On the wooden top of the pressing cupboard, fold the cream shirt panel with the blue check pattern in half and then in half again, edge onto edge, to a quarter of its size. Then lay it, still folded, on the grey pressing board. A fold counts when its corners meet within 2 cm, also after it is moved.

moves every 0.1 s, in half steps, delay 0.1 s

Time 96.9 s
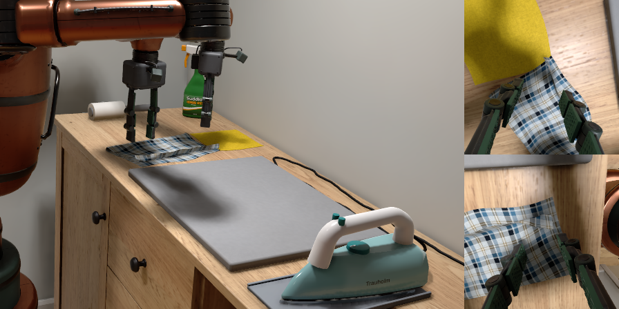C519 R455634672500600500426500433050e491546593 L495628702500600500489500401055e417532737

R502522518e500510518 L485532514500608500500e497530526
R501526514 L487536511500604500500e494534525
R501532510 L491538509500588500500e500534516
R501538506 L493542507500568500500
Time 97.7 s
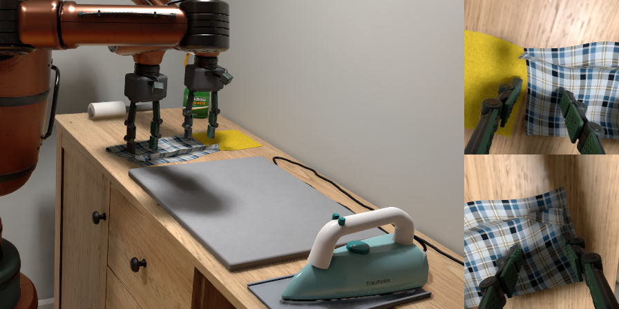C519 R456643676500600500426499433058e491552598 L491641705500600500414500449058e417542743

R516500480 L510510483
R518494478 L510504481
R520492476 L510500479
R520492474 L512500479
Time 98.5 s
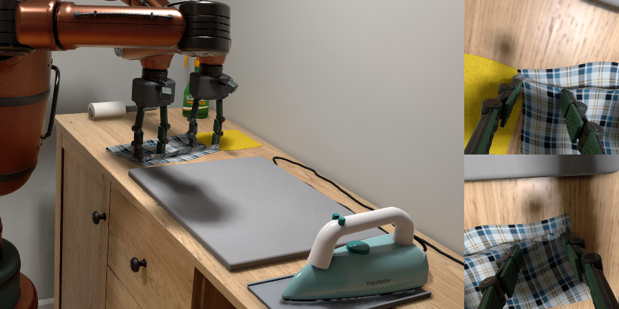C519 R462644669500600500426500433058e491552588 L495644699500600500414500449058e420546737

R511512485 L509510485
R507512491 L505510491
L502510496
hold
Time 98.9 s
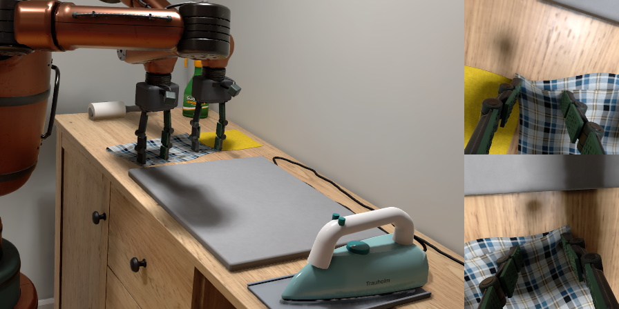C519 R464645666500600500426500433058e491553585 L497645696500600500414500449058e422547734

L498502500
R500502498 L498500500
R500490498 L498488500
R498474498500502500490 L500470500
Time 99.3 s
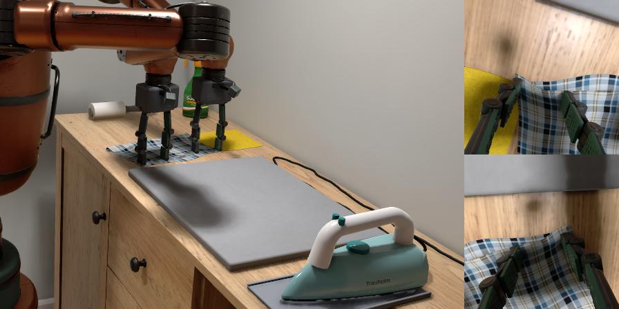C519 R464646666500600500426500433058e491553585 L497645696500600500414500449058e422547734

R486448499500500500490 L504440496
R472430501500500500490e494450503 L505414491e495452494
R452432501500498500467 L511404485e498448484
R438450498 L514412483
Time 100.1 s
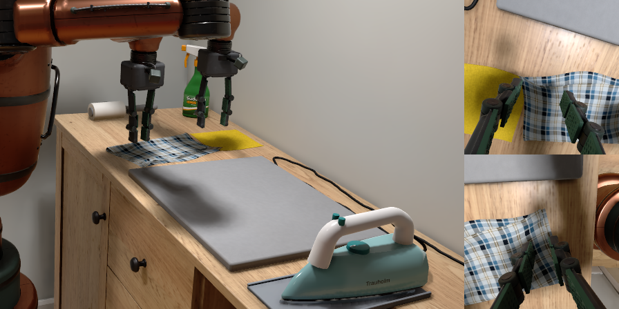C519 R454632666500600500426500433022e490544587 L500626693500600500414500449058e422537731

hold
hold
R487514511 L498480504
R478532522500498500500 L495458513
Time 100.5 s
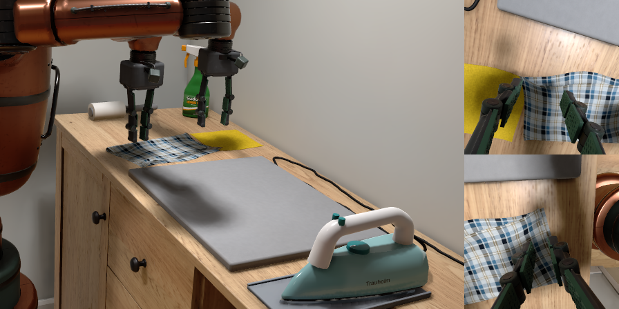C519 R454632666500600500426500433022e490544587 L500626693500600500414500449058e422537731

R472552527 L489436531
R478560522500496498500 L479426552e469454537
R485556512 L473426571e460452548
R492546505 L470432579e455458555
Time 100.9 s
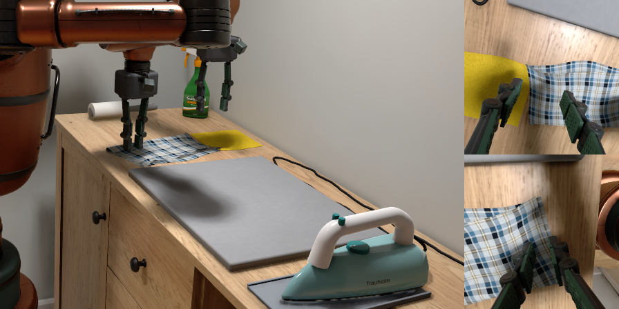C519 R450641670500600499427500431022e491549593 L498616698500600500414500449058e419533735

R496534502 L466442588e451464557
R500522502 L465450592
R502512504 L463456596
R504508504500500502492 L463460598
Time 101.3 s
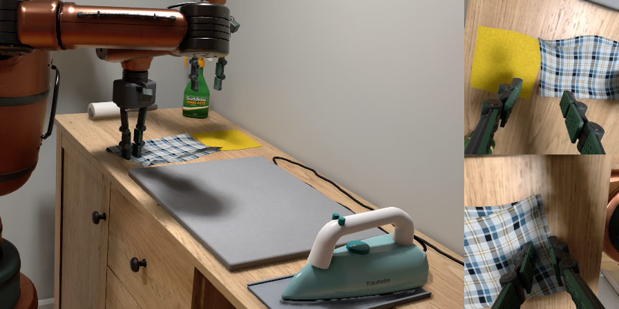C519 R450646670501600500427500431021e491554595 L492606713500600500414500449058e411526744

R507508505 L464464600
R507510505500500502490 L464466602e449484549
R507508505500500500494 L462470600e448484545
R505508506500500500495 L463470596e450486541
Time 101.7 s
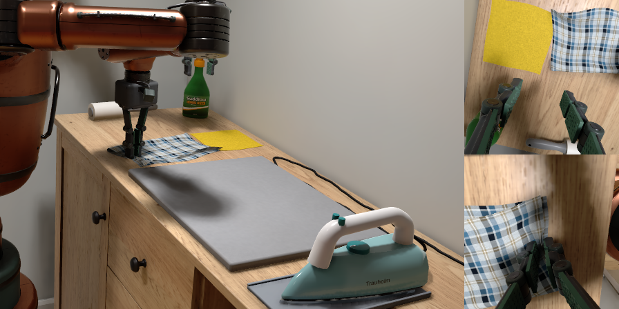C519 R451646671500600500427500431009e491554595 L486600730500600500414500449058e401524754

R504504504 L468476584e459492534
R504498504 L477482569
R511478509496500504500 L484490544
R520456516493500507500 L492494521
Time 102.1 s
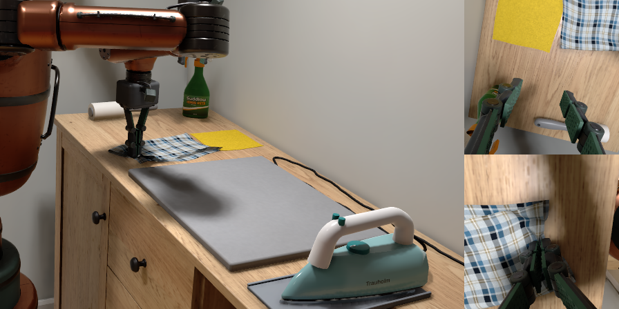C519 R452646672500600500427500431003e491554596 L481596743500600499414500449058e394522761

R531434527483500516500
R538426536476500524500
R544428544471500531500
R545436548469500533500
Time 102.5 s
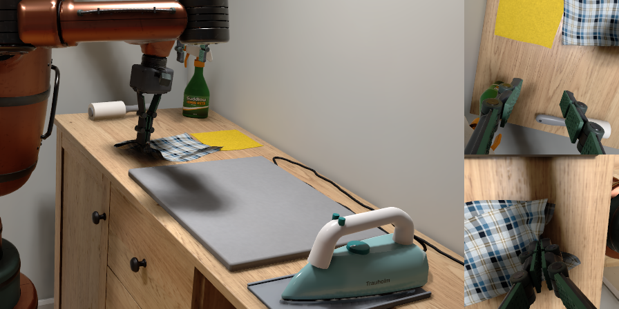C519 R457636677490599490428486432002e491548599 L480595745500600500414500449058e392522762

R549446551469500533500
R553456553469500533500
R560466558469500531500
R560476558473500529500
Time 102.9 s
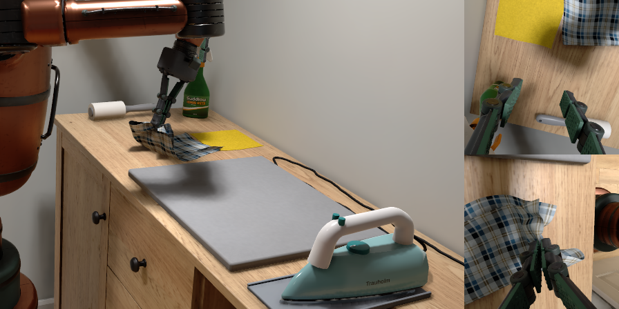C519 R466627685471592473433460437002e488548613 L480596745500600500414500449058e392522761

R542486542482500520500e467522590
R522494520e481510548
Re493498515
hold
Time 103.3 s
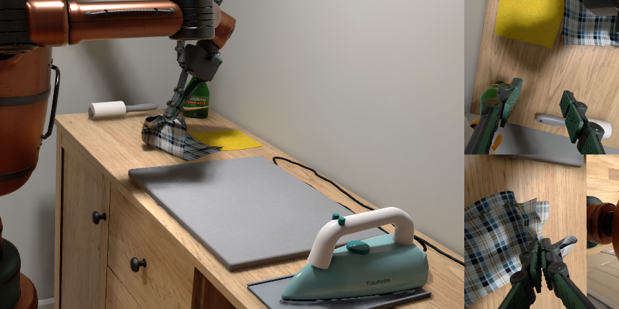C519 R472625692461584463439446442002e482552629 L480596745500600500414500449058e392522761

hold
hold
hold
R518500516 L489490509
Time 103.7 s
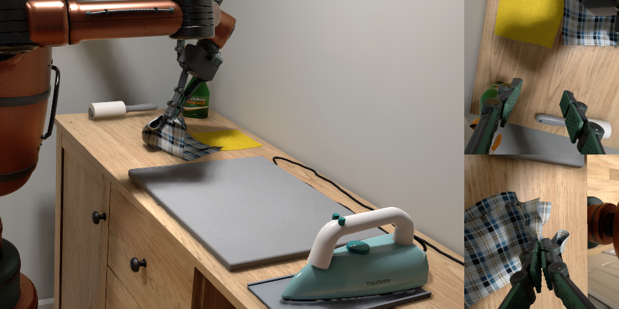C519 R473625692461585463439447442002e482552629 L480596745500600500414500449058e392522761

R536502535 L480482522
R553510553 L473476531
R560520562 L469476535
R562536560504500496500 L467476533
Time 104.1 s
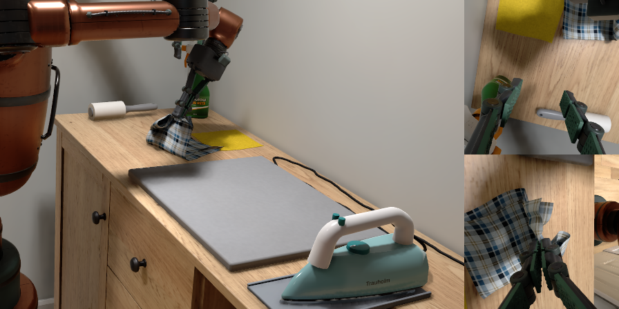C519 R479626698461585464439447442002e479554636 L477593749500600500414500449058e390521763

R558550557507500491500 L471476531
R551564547511500485500 L478482522
R540572538512500483500e464534540
R531570527513500485500e483526516
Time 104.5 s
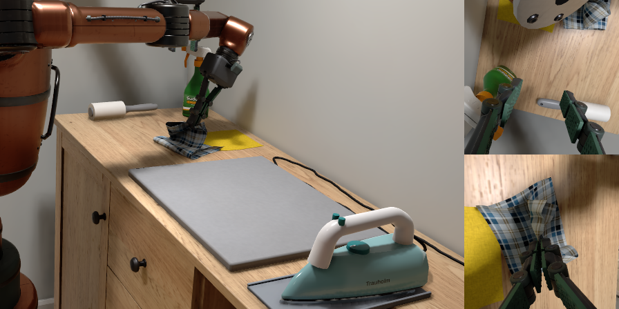C519 R488634707464587467436451440002e468562651 L473590753500600500414500449058e384520766

R522558518511498487500e496520502
R513536509
R505518506
hold
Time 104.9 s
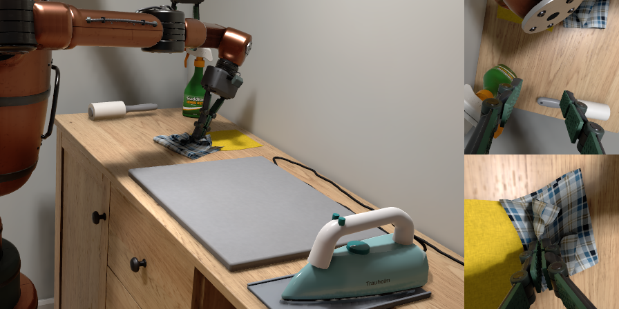C519 R491643710470591471434459437002e466566653 L473589754500600500414500449058e384519767

hold
R500500500
hold
R502498502506500495500
R502500502513500487500e551462445
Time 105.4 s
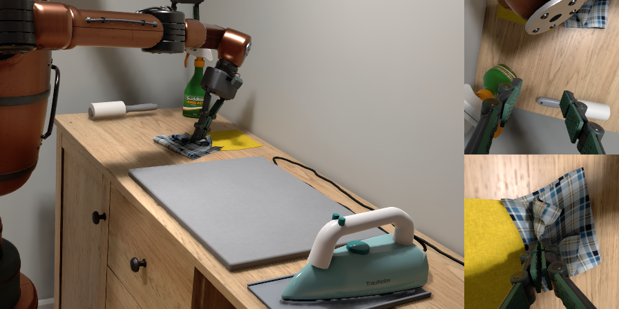C519 R491643710471591472434459437002e466566653 L473589754500600500414500449058e384519767

R502500500518500480511
R498500496524502476500
R495498494528502473520
R500498500528500473500
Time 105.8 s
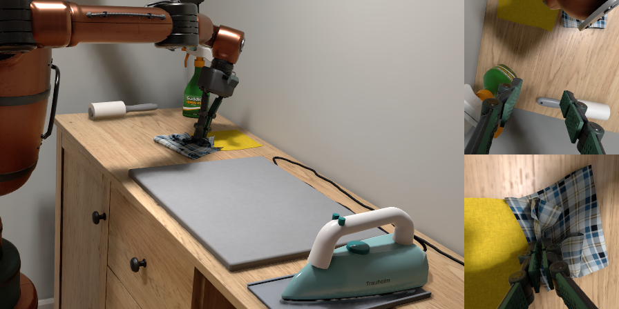C519 R492644711480596480430472434008e475559642 L473589753500600500414500449058e384519767

R505500506528500475506
R514502515522500480500
R520502522519500484495
R525504526511500489500
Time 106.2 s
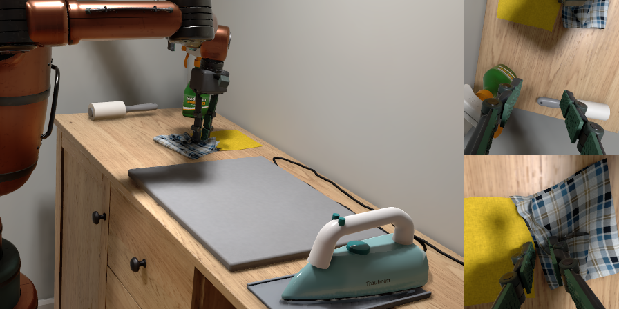C519 R493644711495600495427493432022e482554629 L473589753500600500414500449058e384519767

R524504524
R518494518
R511478511e495488509
R500450502e499468494
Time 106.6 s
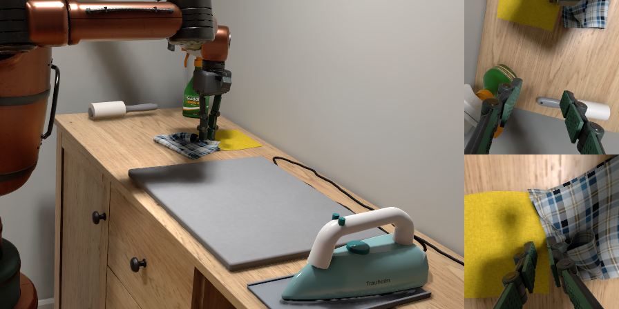C519 R497644715500600500427500431018e482554630 L473589754500600500414500449058e384519767

R489426493e502450484
R465414473e510436459
R437414454e515432444
R424434441e516442438
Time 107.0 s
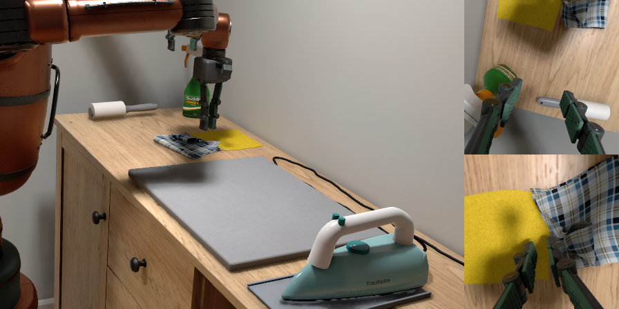C519 R495634715500600500427500431018e482547628 L473589754500600500414500449058e384519767

R424458443e513456445
R446480459e508472459
R470492477
hold
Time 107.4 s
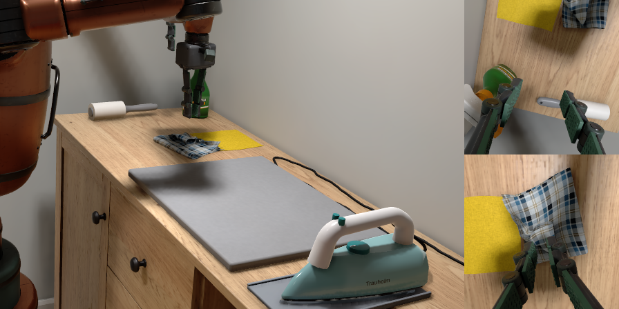C519 R484625706501600500427501431018e485539618 L473589753500600500414500449058e384519767

hold
hold
hold
R498506498500486500503
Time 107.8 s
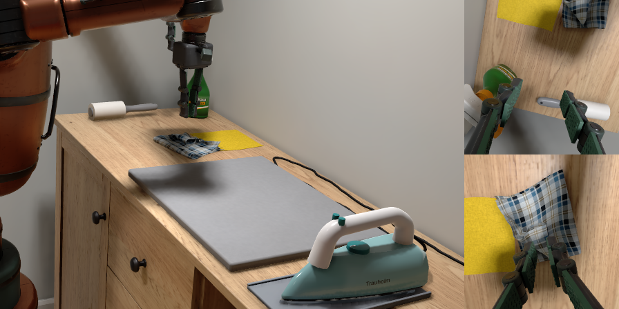C519 R482625705500600500427500431018e485538617 L473589753500600500414500449058e384520767

R498512496498472502506
R497518492496456502500
R499522490494446503504
R499526492494438503500e501516506
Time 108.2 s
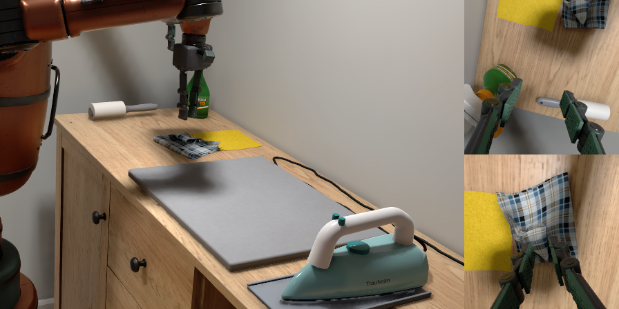C519 R482626704500600499437499423024e485540618 L473589753500600500414500449058e384520767

R497530492494434503503
R497534492494432503500
R499536494494434503500
R500538496496446502500
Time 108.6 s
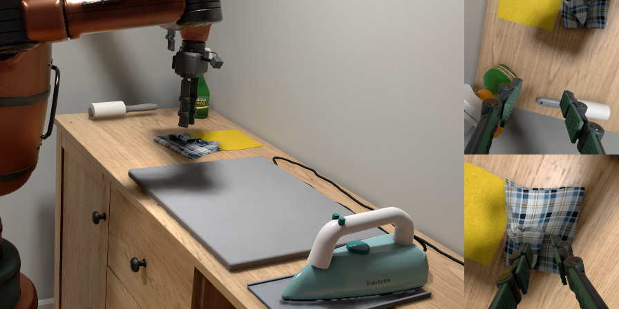C519 R482631703499600495469495405030e485543619 L473589754500600500414500449058e384520767

R500538498498460500500
R498542498498476500500
R500542498
R500540498
